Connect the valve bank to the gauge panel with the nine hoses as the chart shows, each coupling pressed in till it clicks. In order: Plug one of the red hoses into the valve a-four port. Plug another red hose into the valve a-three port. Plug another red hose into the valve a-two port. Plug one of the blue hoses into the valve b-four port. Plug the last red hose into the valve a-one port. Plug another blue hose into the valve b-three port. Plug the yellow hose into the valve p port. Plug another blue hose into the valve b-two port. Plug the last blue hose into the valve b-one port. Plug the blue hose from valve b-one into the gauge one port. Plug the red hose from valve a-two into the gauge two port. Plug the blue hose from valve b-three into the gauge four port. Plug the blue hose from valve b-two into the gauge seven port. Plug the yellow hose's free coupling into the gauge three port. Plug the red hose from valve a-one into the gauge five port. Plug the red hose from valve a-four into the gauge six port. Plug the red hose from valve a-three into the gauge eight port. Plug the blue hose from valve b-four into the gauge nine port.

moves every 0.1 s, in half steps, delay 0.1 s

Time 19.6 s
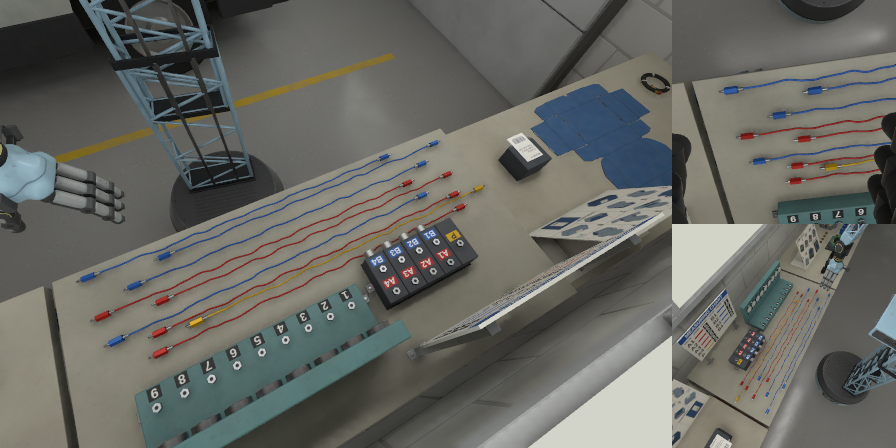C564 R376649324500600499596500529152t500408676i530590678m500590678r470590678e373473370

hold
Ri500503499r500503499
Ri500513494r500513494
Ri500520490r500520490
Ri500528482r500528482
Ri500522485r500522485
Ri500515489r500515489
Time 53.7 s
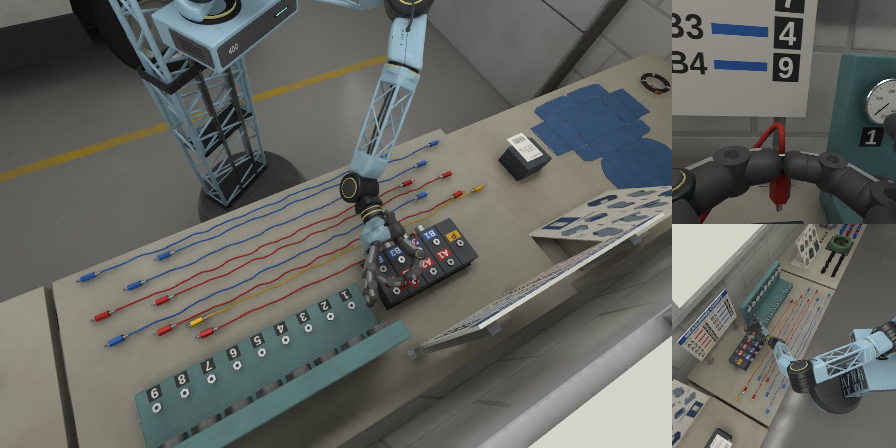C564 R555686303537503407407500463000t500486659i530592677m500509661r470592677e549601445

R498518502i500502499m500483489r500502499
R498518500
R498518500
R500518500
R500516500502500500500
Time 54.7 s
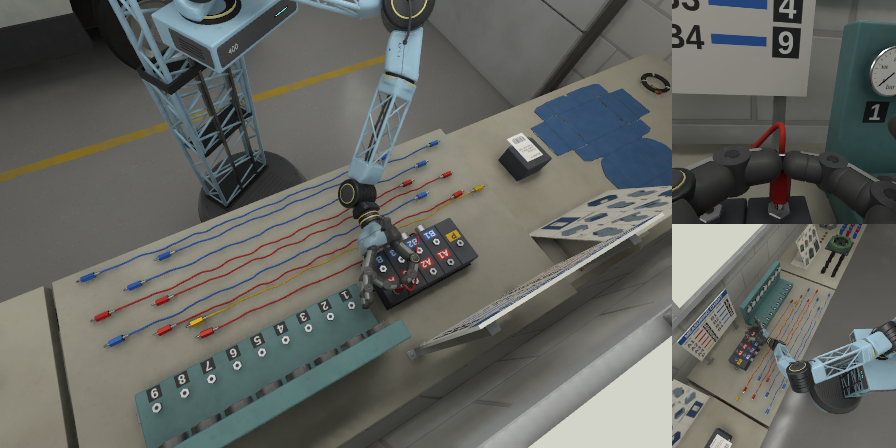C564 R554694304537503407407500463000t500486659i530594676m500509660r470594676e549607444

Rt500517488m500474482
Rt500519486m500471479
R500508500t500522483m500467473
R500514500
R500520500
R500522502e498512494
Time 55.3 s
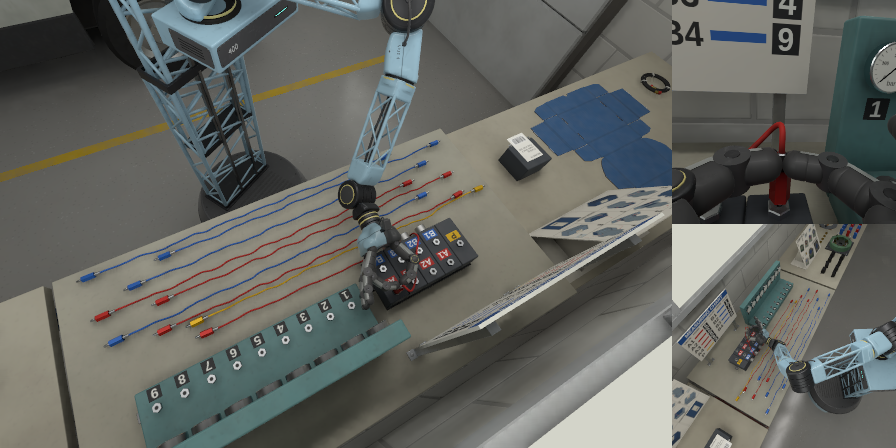C564 R554695304537503407407500463000t500486659i530594676m500509661r470594676e549608444

R500526502e498514494
Re498514494
hold
hold
hold
R500508500
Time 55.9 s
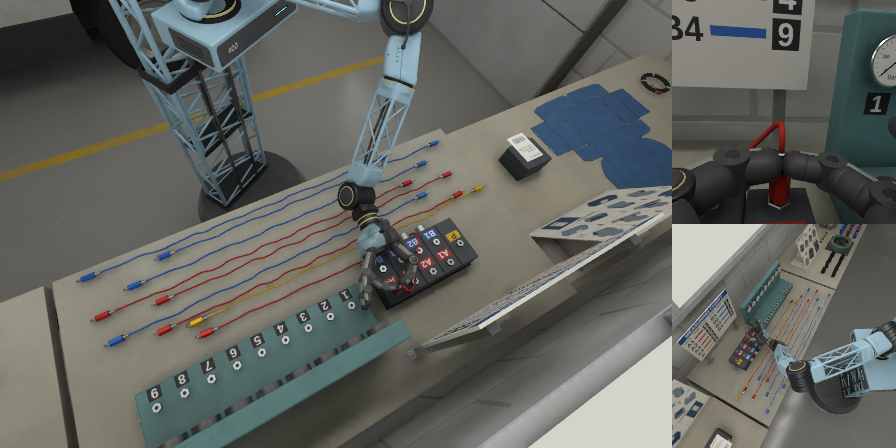C564 R554697304537503407407500463000t500486659i530594676m500509660r470594676e549609443

R500502500
R500498500
R502496500
hold
hold
Rt500512492m500481488
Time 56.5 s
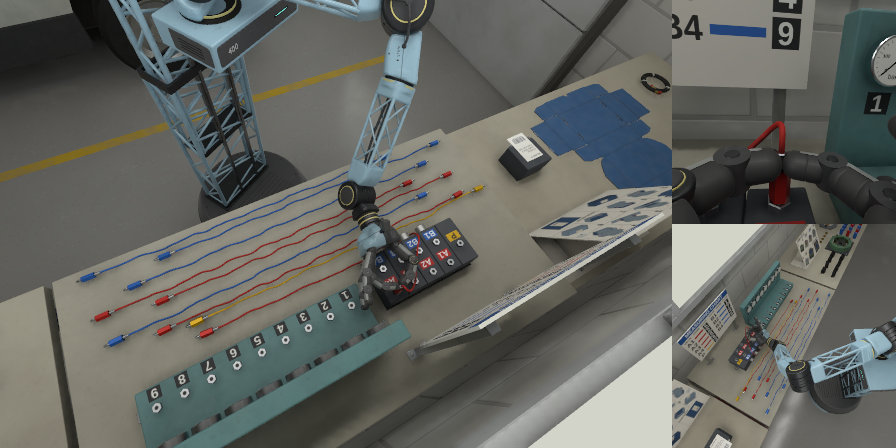C564 R554697304537504407407500463000t500486659i530594676m500509660r470594676e549608443

R500496502t500499500m500499500
Rm500501500
Rt500499500
Rt500499500m500501500
Rt500498500m500502500
Rt500495500i500502499m500505500r500502499
Rt500492500i500515492m500509500r500515492
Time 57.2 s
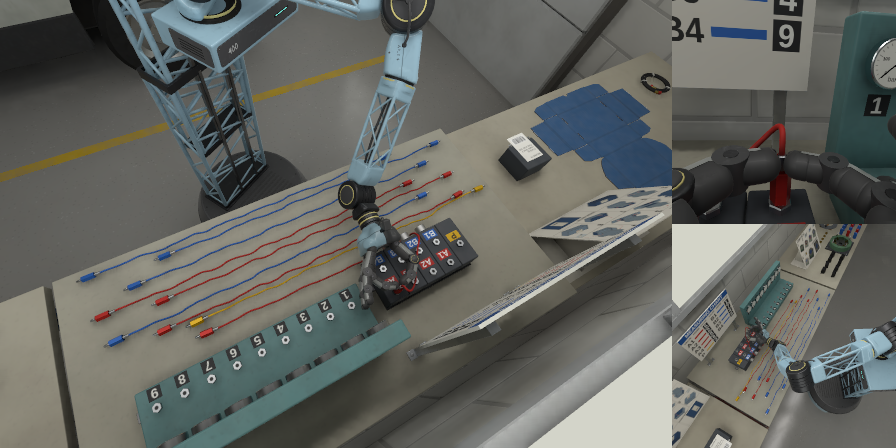C564 R554696304537504407407500463003t500484659i530594676m500511661r470594676e549608443

Rt500491499i500520489m500510499r500520489
Rt500494499i500520488r500520488
Ri500515489m500504500r500516489
Rt500499500i500511491r500511491
Ri500508494r500507494
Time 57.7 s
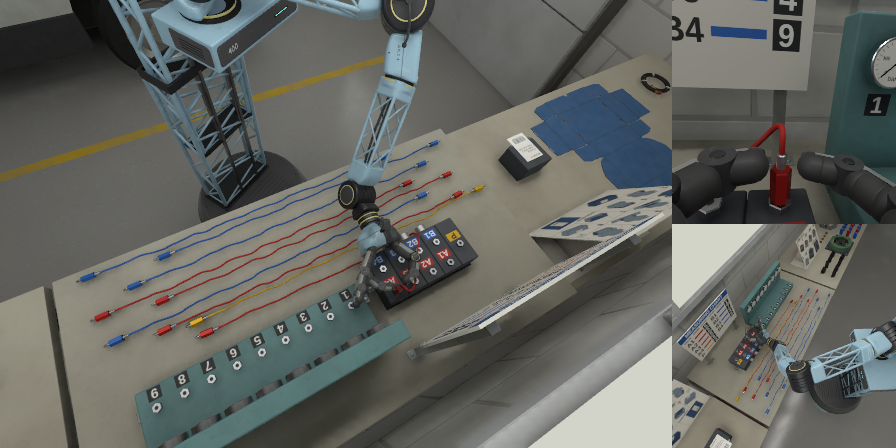C564 R554696304537504407407500463022t500476657i530618662m500521660r470619662e549608443

Ri500505496r500503497
R496500510r500505496
R488498528
R478496552
R469492576r500501499
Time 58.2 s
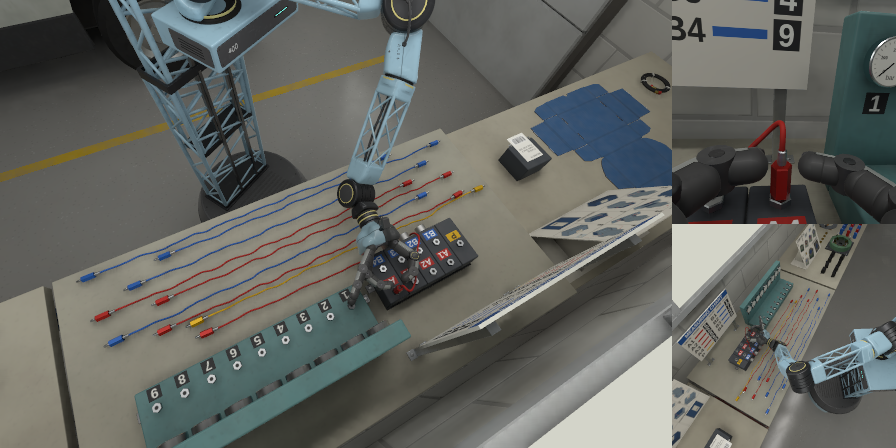C564 R553696308537504407407500463022t500476658i530624657m500521660r470624657e550607447

R465488588502504500500t500501500e511468558
R465484586508508500500
R473480574518512496500
R479482558526516492500
R486482546530520486500
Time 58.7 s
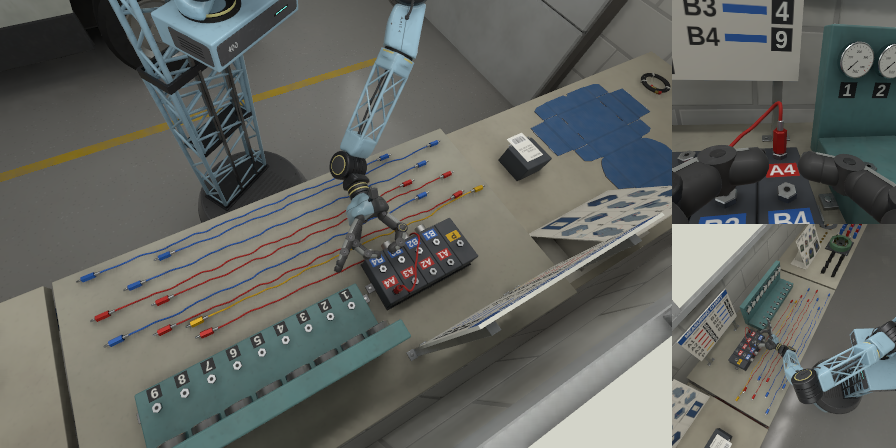C564 R545693327532511406405505468022t500476658i530624657m500521660r470625657e551592459

R490482542530522484500
R498484542532522482500
R502486542532522482500
R506488542532520482500
R510490542532520482500
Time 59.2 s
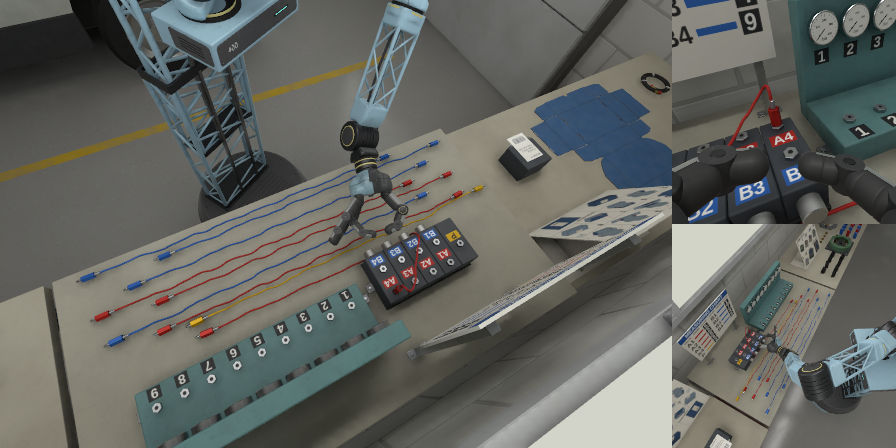C564 R544689338519532407404524489021t500476658i530624657m500521660r470625657e546566460

R514492542532520480500
R516494540532520480500
R516496538532518480500
R518496538532518482500
R518496540534518482500
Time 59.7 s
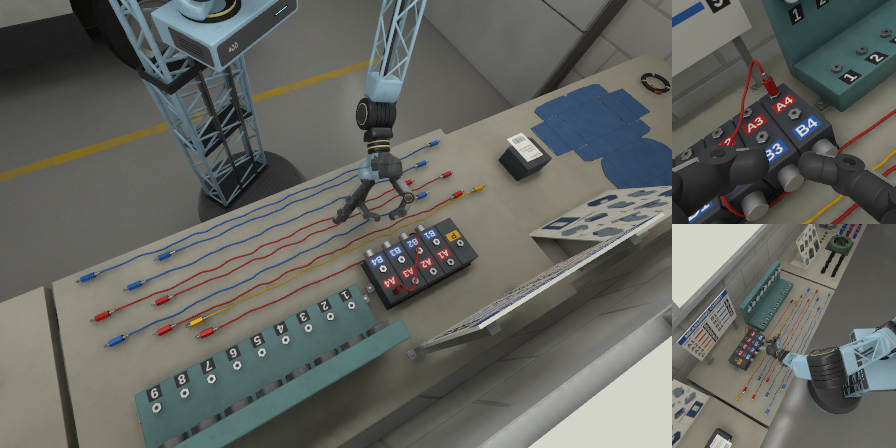C564 R547688349512553416410541513021t500476658i530624657m500521660r470625657e537546457

R520498542534518482500
R518498540534518484500
R520500538534520484500
R522500540534520484500
R522500540534520486500
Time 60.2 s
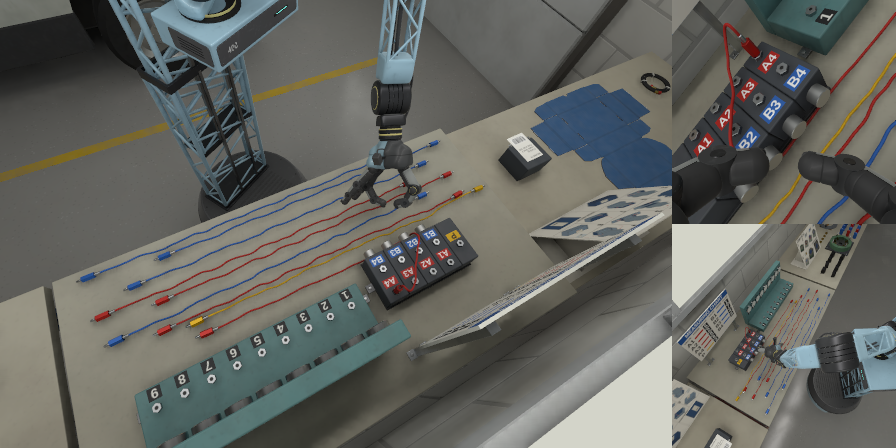C564 R552688360509573432421547539021t500476658i530624657m500521660r470625657e529533455

R518500536530516488500e492488532
R516502530526514492500e508508554
R512502524520510494500e525530580
R516500522520510492500e533544594
R518502530524512492500e535552596
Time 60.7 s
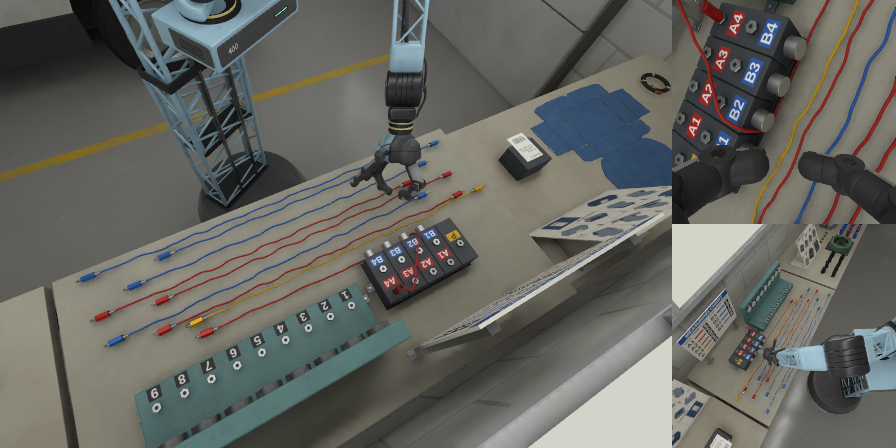C564 R556689368508585448431542559021t500476658i530624657m500521660r470625657e532536469

R518502538528516494500e525542566
R522502542534520494500
R524506544536520494500
R524510544536520496500
R526510544536518496500
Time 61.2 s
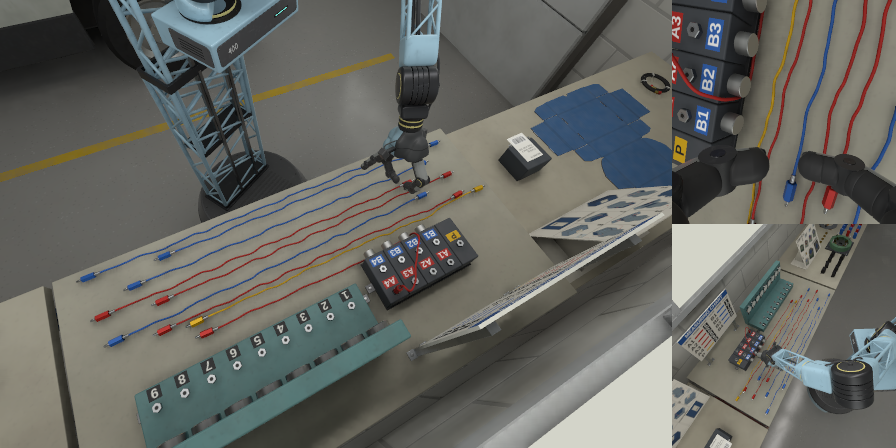C564 R562690379508595471443528578021t500476658i530624657m500521660r470625657e536543478

R526512546538518500500
R526514546538518500500
R528524548536514504500
R530532550534510506500
R526540546526506506500
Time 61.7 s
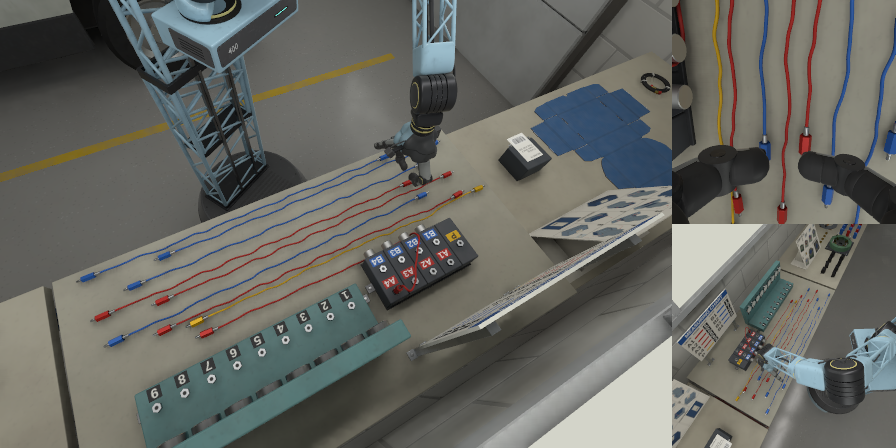C564 R568694391504600500456502590021t500476658i530624657m500521660r470625657e539548472

R520544534514502504500
R510540520
R504530508
R500516502
hold
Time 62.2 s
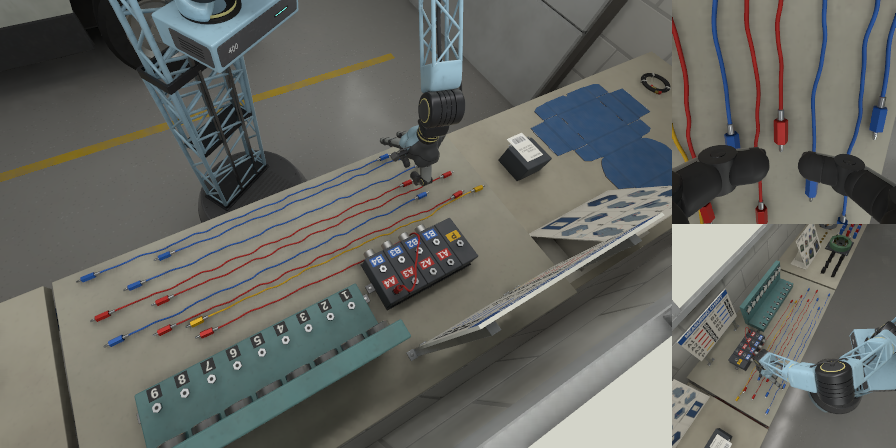C564 R572703398502600509457493590021t500476658i530624657m500521660r470625657e542554470

R500500500
hold
hold
R496516500500498500500
R494534500500496500500
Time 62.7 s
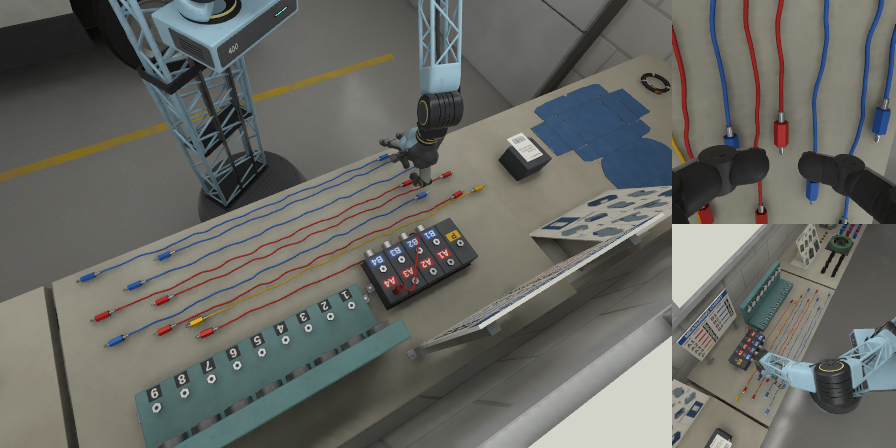C564 R572703398502600509457493590021t500476658i530624657m500521660r470625657e542554470

R492558500500494500500
R492568498500492500500
R494568498
R496558498
R498542500
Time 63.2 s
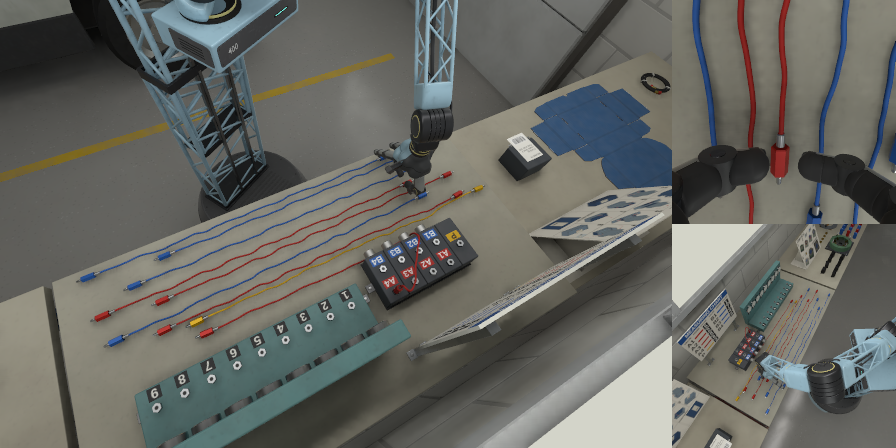C564 R571718398501600509453492588021t500476658i530624657m500521660r470625657e545564465

R498528500
R500512500
hold
hold
Rt500503501m500496500
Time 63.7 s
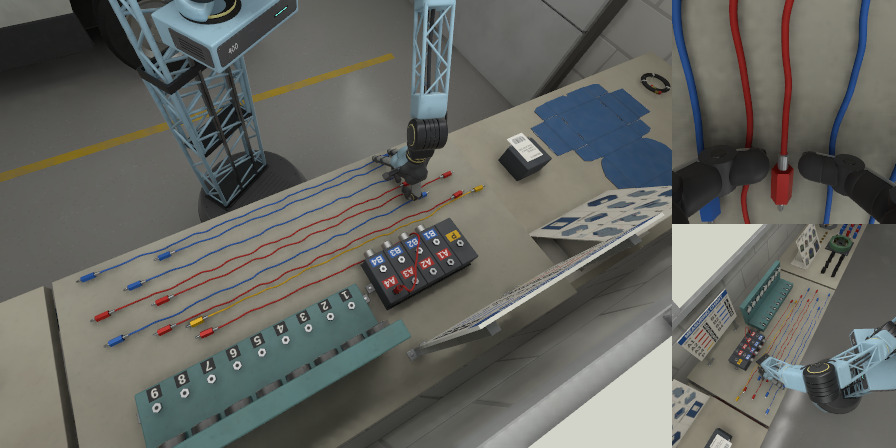C564 R570723398502600509453493588021t500477657i530624657m500521660r470625657e546567464

R500504500t500504501m500495500
Rt500504500m500495500
Rt500504500m500495500
Rt500504500m500495500
Rm500495500
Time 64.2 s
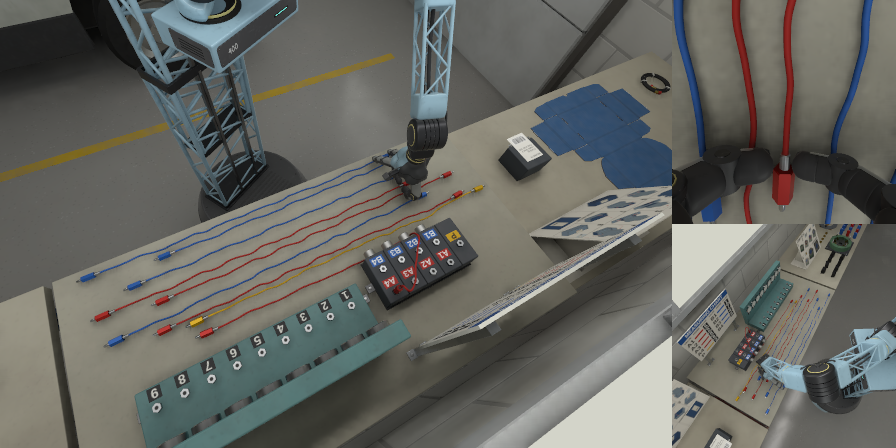C564 R571723397502600509453493588012t500480658i530624657m500515660r470625657e546567464

Rt500504500m500495500
Rt500504500m500495500
Rt500499500m500499500
Rt500503499i500498502m500494497r500498502
R498496502i500496503r500496503
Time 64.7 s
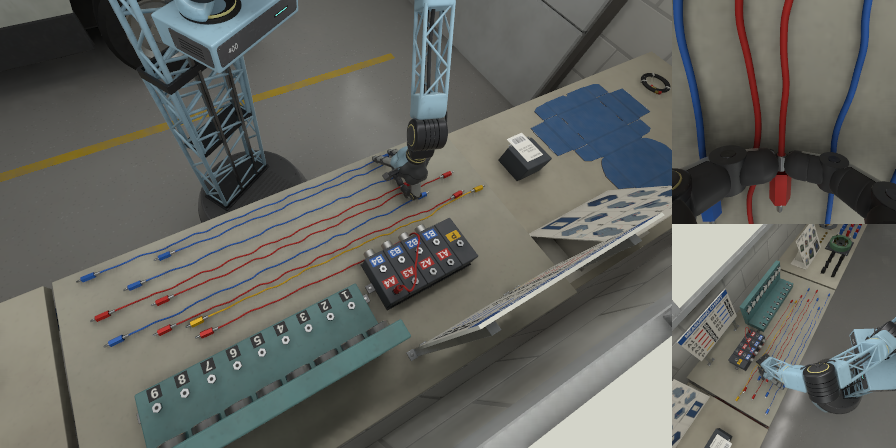C564 R570723397502600509453493588004t500483658i530624657m500510661r470625657e546567464

R498486502t500503499
R500474502t500503499i500497502
R500464500t500504499i500497503m500495498r500497503
R500460500t500504498i500495504m500494497r500495504
R498464500t500505498i500493505m500493497r500493506
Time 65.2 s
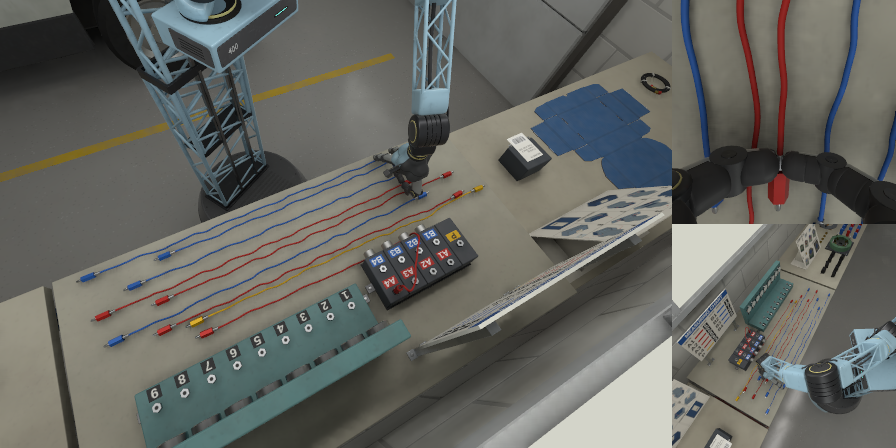C564 R570717398502600509453493588001t500484658i530620661m500508660r470620661e545562466

R500474500i500496503m500492495r500496503
Rt500506497i500495504m500491495r500495503
Ri500494504m500490495r500497502
Rt500507496i500495503m500489494r500495503
Rr500494504
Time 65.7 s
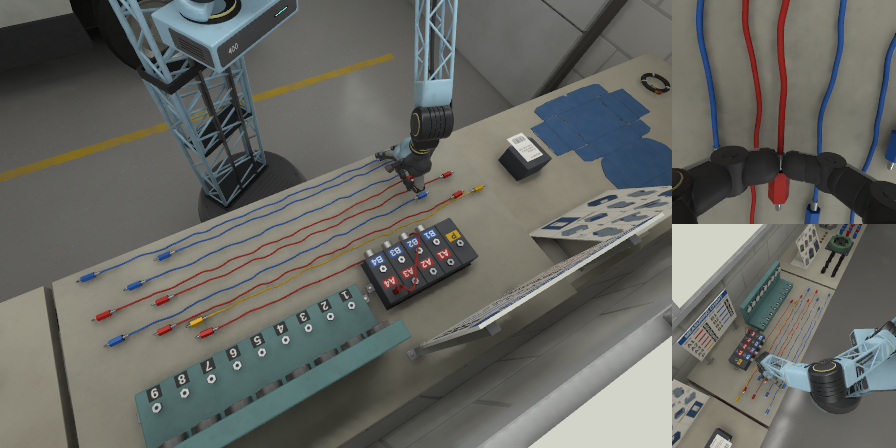C564 R570713398502600509453493588000t500485658i530610668m500508660r470612667e544560466

R500496500t500508496i500496502m500488493r500494504
R498482496498500498500t500509495i500495503m500487492r500494504
R496464490494498496500
R494450484484492494500t500510495i500495503m500485491r500496502
R492444478474484492500
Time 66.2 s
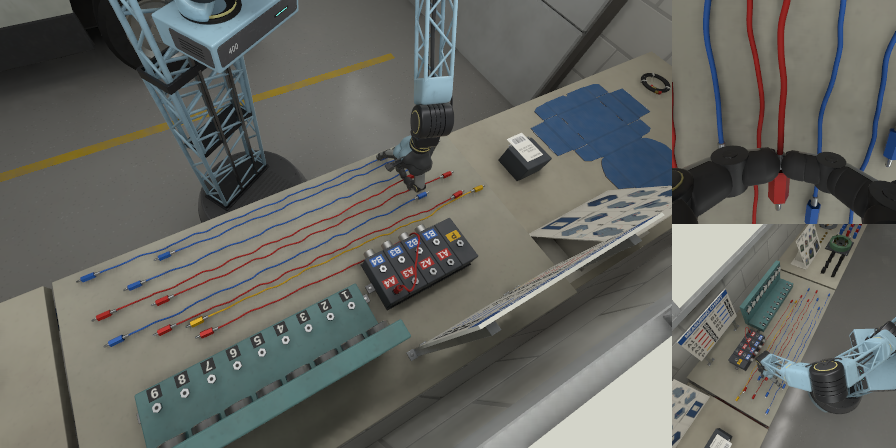C564 R570709396503600506452496588000t500485658i530604671m500508660r470605672e542555469

R492448474468480494500t500510494i500496502m500484490r500497501
R490452472466478496500t500511493m500483489r500498501
R490456468466478500500i500499500m500482488r500499500
R488460466466478500500i500502499r500502499
R490464464466478502500t500512492i500504498m500481487r500503498
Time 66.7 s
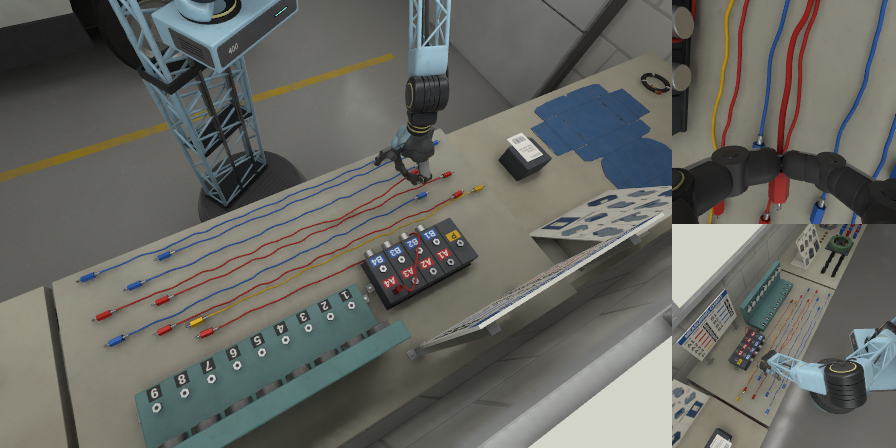C564 R568697389508598481438520576000t500485659i530600673m500508661r470601673e537544479

R488468460464478502500i500505498m500480487r500504498
R490472460464478504500t500513492i500504498m500480486r500504498
R488476462466480506500t500513491m500479485
R488480464468482506500t500514491m500478485
R488484466472482508500
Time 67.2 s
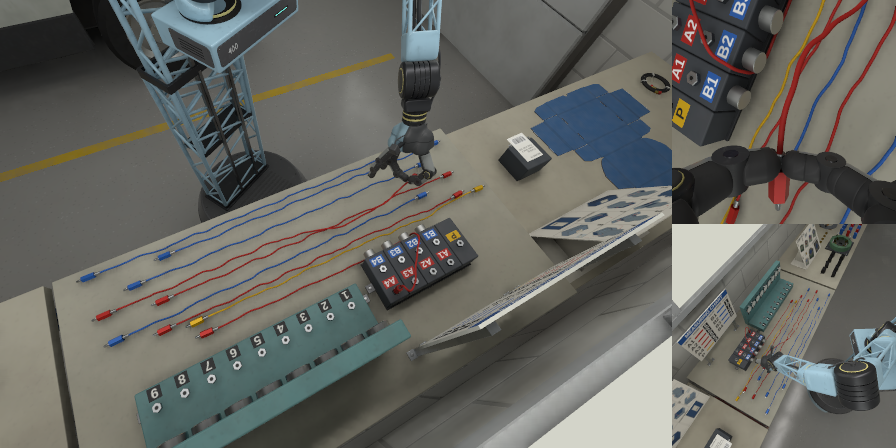C564 R565689379512589456424537554000t500485659i530606671m500508661r470606670e533538479

R486484464472482508500t500515490i500499500m500477483r500499500e469452414
R488484460470482510500e473462412
R490482458468482510500e483480434
R490486458466480510500t500516489i500499501m500475482r500499501e502504472
R494486460466480510500e512518490
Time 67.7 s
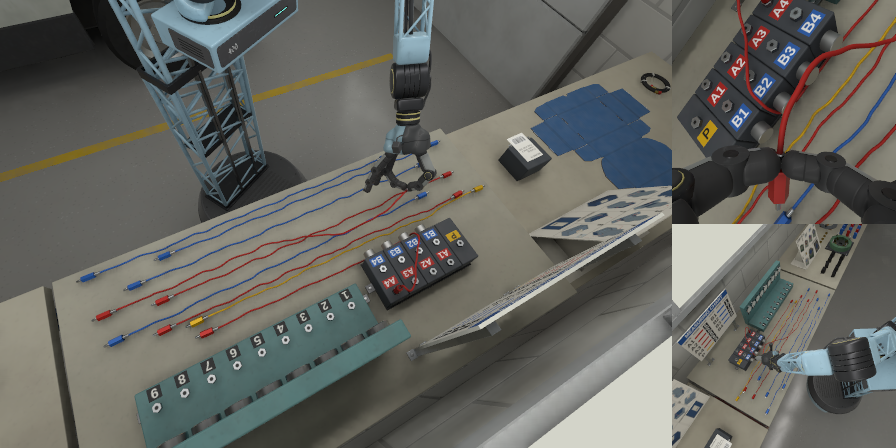C564 R562685368513576437414541531000t500485659i530605671m500508661r470605671e529532463

R492488458466480512500i500498501m500474481r500498502e520528502
R490488456468482514500t500517488i500498501m500474480r500498501
R488490456466482514500
R490490456466482514500t500518488i500499501m500473479r500498501
R490492454466482514500t500518487i500498501m500472478r500498501
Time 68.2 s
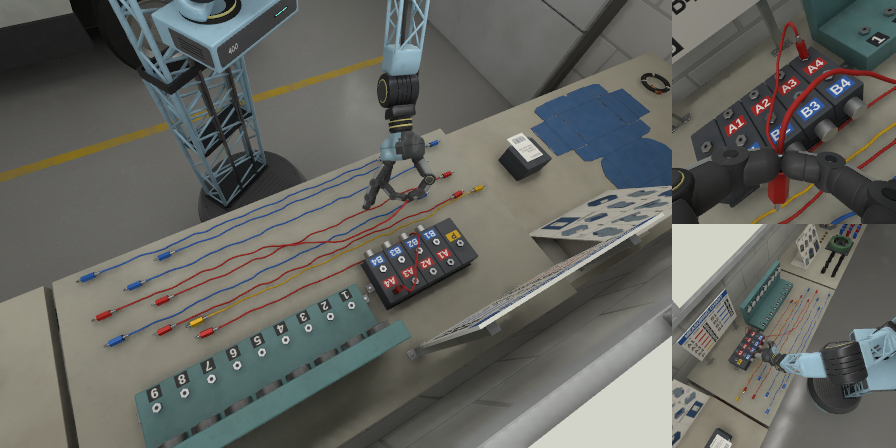C564 R560681357518557420407536505000t500485659i530603672m500508661r470603672e534540464

R494492452466482514500
R494494452466482514500t500519486i500498501m500471477r500498501
R494494452466484514500
R496496452466484514500t500520486i500498501m500470476r500498501
R496498450464484514500e538596516
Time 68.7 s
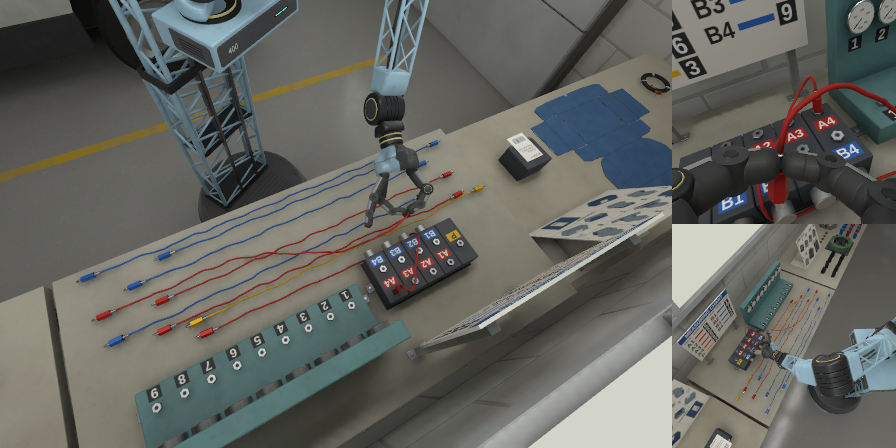C564 R559679345525536410404522482000t500485659i530600674m500508661r470601673e542556465

R500500448464484514500t500521484i500498501m500469474r500498501e538610520
R502500446464486512500e534618512
R508502446464486510500i500498501m500468473r500497501
R511508438466488506500
R521514424474490502500t500523483i500497501m500466472r500498501
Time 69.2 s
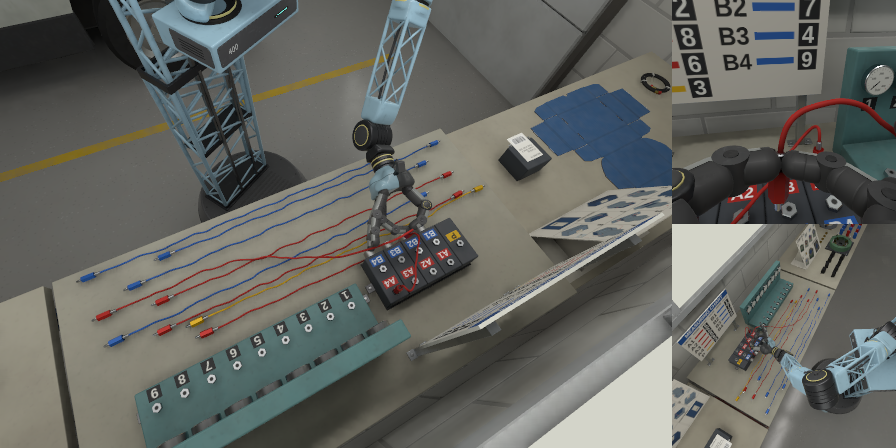C564 R559679332534512407406503466000t500485659i530598675m500508661r470597675e550583466

R529520416484494500500
R533526416492498498500t500524483i500498501m500465471r500498501
R529530432
R522532456
R512528476
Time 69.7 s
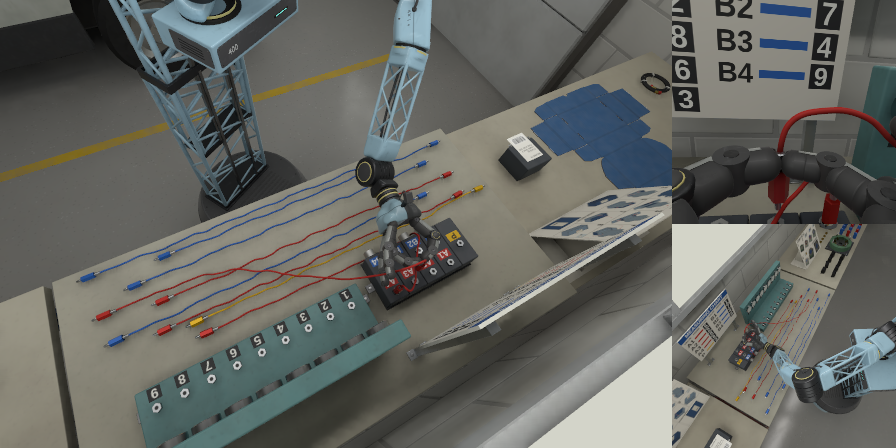C564 R567685313537502407407499463000t500485659i530596676m500508661r470595676e551598454

R504522490
R500514496t500522484i500497501m500467474r500498501
Rt500519487i500493503m500471479r500493503
Rt500516489i500492503m500476483r500491503
Rt500514492i500495502m500480487r500495502
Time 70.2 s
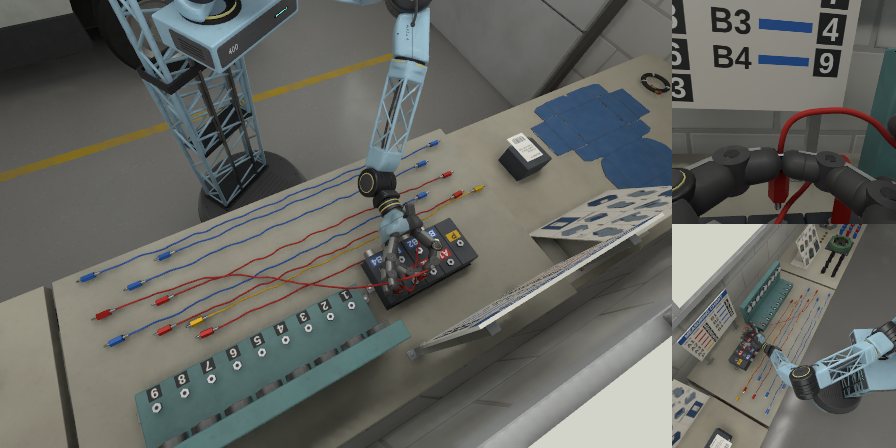C564 R568689311537502407407499463000t500485660i530592677m500508662r470591678e550601452

Ri500501500r500501500
R500500500i500504499r500505499
hold
Rt500514491i500503499r500503499
hold
R500504500
R502514500502500500500
R500520500
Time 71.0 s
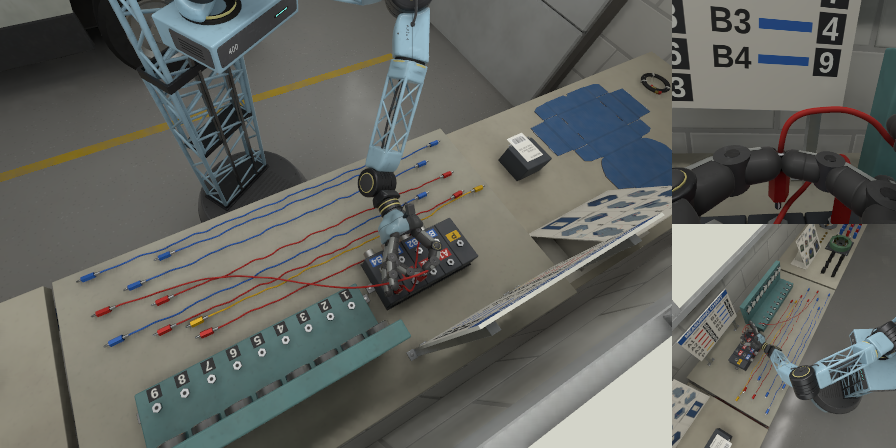C564 R568689311537502407407499463000t500486660i530594677m500508662r470593677e550602452

R494520502502500500500
R488514506502500500500
R482506510
R478500510e502494500
R476500510e502496500
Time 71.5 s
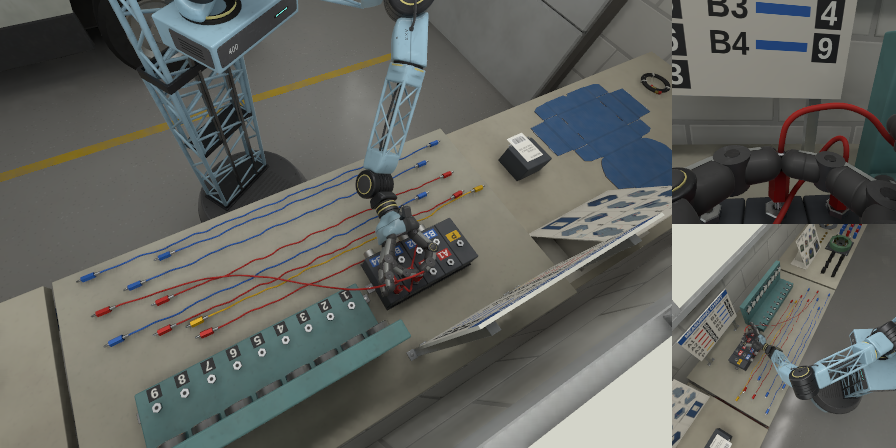C564 R565693312537504407407500463000t500486660i530594677m500508662r470593677e550603452

R488500504e500498500
R508500496e500498500
R522498490e500500496
R522498488e500500496
R514500494e500502498
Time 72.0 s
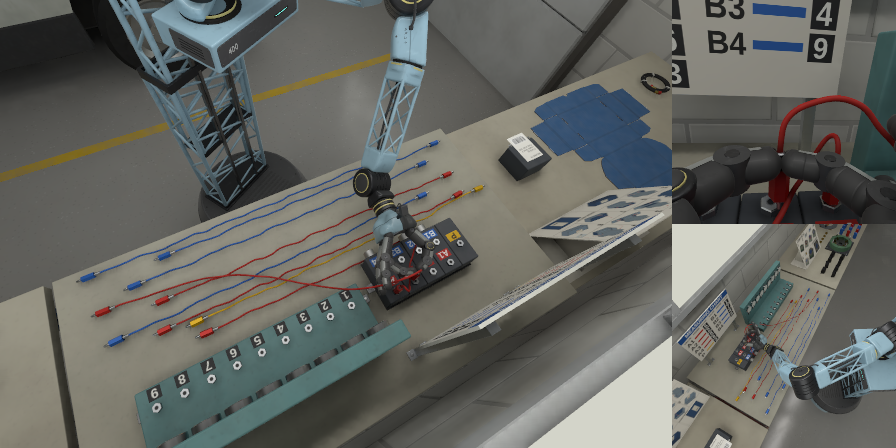C564 R566693312537504407407500463000t500486660i530594677m500508662r470593677e550603451

R508498498e500500500
Re502498498
hold
hold
hold
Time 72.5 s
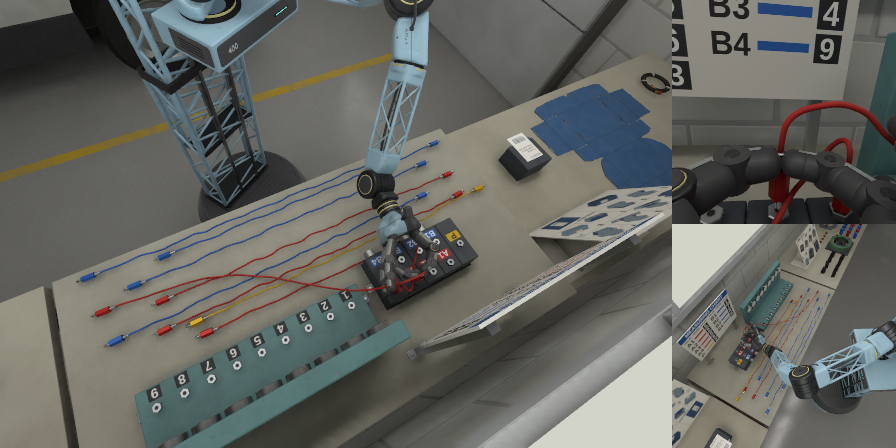C564 R567692311537504407407500463000t500486660i530594677m500508662r470593677e550603451

R498504500
R498510500
R498514500
R500512500
R500510500t500516489i500501499m500476483r500501499
Rt500518487m500473480
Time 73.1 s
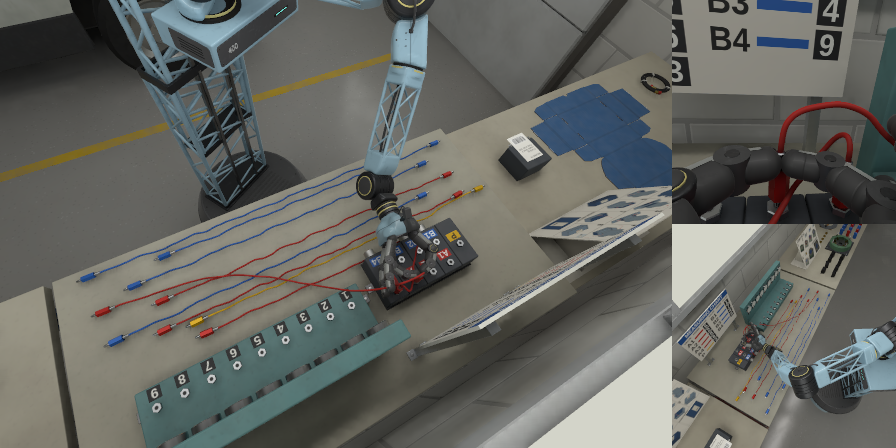C564 R567694311537504407407500463000t500486660i530594677m500508662r470593677e550605451

Rt500520486m500470477
Rt500522484m500467474
Rt500524482m500465470
R500506500t500525481m500464468
R500514500m500463468
R500520500
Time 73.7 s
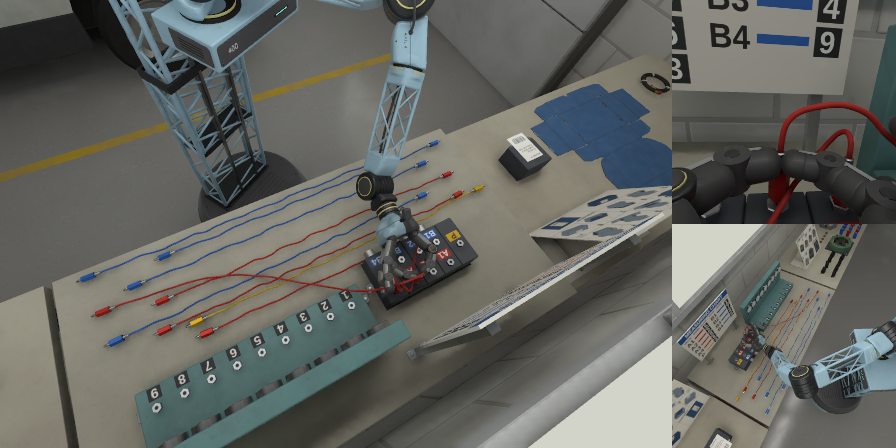C564 R567695311537504407407500463000t500486660i530595676m500508662r470594676e550605451

R500526500
R500526500
hold
R500518500
hold
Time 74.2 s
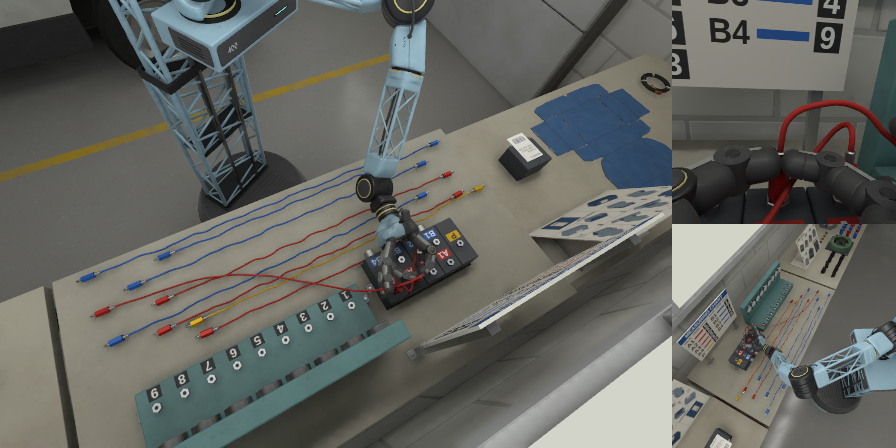C564 R567697311537503407407500463000t500486660i530595676m500508662r470594676e550607450

hold
R500510500
R500504500
R500500500
R500498500
hold
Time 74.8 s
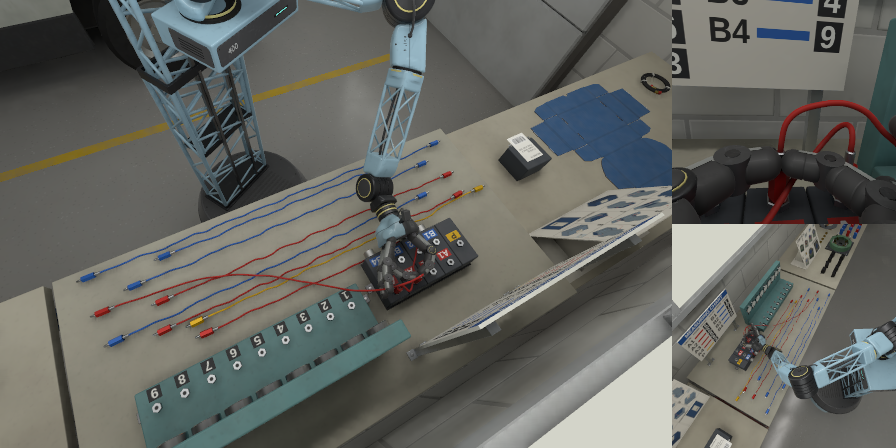C564 R567696311537504407407500463000t500486660i530595676m500508662r470594676e550606451

Rt500523483i500498501m500467472r500498501
Rt500520486i500495502m500471478r500495502
Ri500497501r500497501
Rt500522484i500499500m500468475r500499500
Rt500524482i500502499m500466471r500502499
Rt500521484i500505498m500469475r500506498
Rt500509492i500516492m500485487r500514493
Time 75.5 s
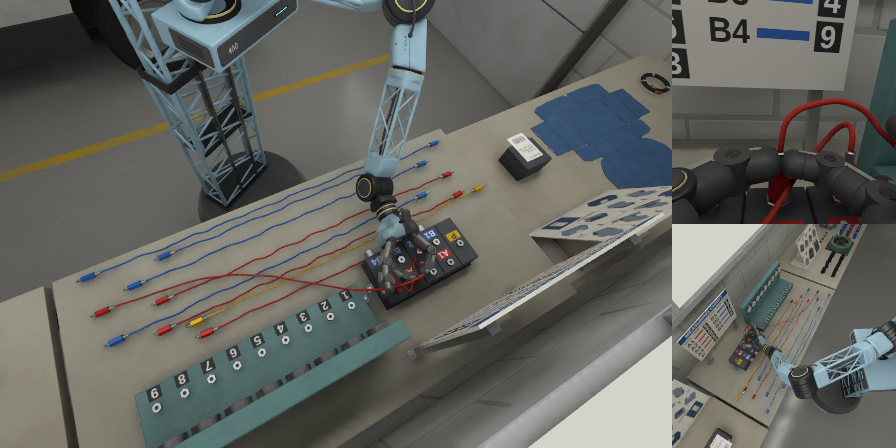C564 R567696311537504407407500463000t500486660i530594676m500508662r470593677e550606451

Rt500496496i500519490m500506496r500525486
Rt500490498i500522486m500514498r500522486
Rt500489499i500518487m500516499r500516489
Ri500513490m500511501r500511491
Rt500497500m500504500
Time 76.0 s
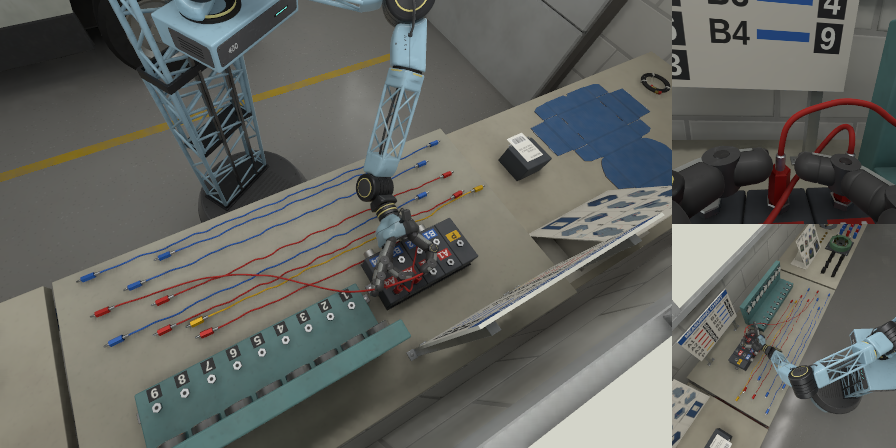C564 R567696311537504407407500463022t500476658i530622659m500522660r470620661e550606451

hold
R496498510m500499500
R488498528
R478496554
R469492578e508480552
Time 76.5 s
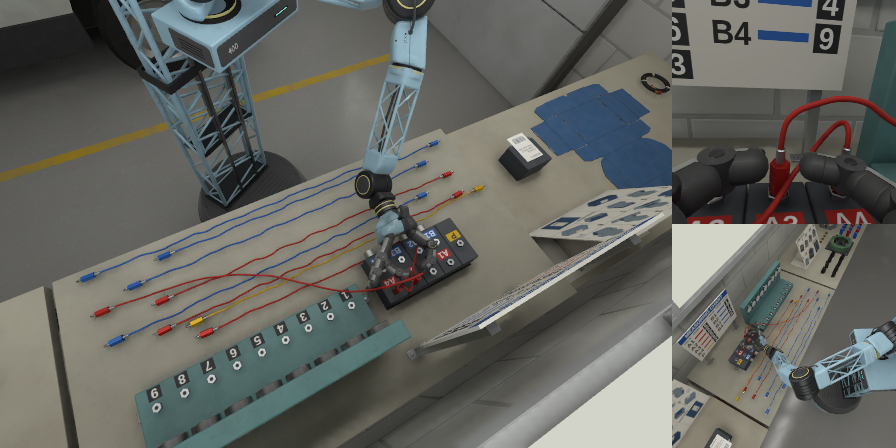C564 R565696316537504407407500463023t500476658i530625657m500522660r470624657e551605455

R465486594500504500500
R463480596502512498500
R471478588506520494500
R481476576510528488500
R495478566514534484500e492418540
